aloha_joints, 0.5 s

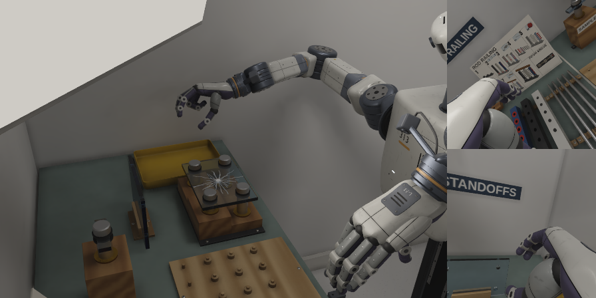R joints 60 92 -51 125 41 -42 90, 555 -379 1057, 62 30 -73, 77 -43 47, 50, tips 15 14 124, 24 79 125, 6 79 125, -10 40 66, -21 39 59. L joints 107 68 -63 116 87 -101 46, 460 306 1137, 0 0 -100, -100 0 0, 96, tips 15 12 123, 21 -106 124, 4 -106 125, -13 -107 122, -28 -104 102. Torso joints 594. Base. Camera 798 692 1596, -26 -83 -50, -96 30 0
[1.867, 1.187, -1.099, 2.028, 1.519, -1.758, 0.805, 1.00, 0.015, 0.012, 0.123, 0.021, -0.106, 0.124, 0.004, -0.106, 0.125, -0.013, -0.107, 0.122, -0.028, -0.104, 0.102, 1.047, 1.614, -0.898, 2.190, 0.714, -0.727, 1.569, 0.52, 0.015, 0.014, 0.124, 0.024, 0.079, 0.125, 0.006, 0.079, 0.125, -0.010, 0.040, 0.066, -0.021, 0.039, 0.059, 0.594, 0.000, 0.000, 0.000]

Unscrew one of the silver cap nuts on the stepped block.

[1.860, 1.189, -1.095, 2.031, 1.517, -1.756, 0.806, 1.00, 0.015, 0.012, 0.123, 0.021, -0.106, 0.124, 0.004, -0.106, 0.125, -0.013, -0.107, 0.122, -0.028, -0.104, 0.102, 1.236, 1.464, -0.948, 2.216, 0.956, -1.323, 1.373, 0.52, 0.015, 0.014, 0.124, 0.024, 0.079, 0.125, 0.006, 0.079, 0.125, -0.010, 0.040, 0.067, -0.021, 0.039, 0.060, 0.596, 0.000, 0.000, 0.000]
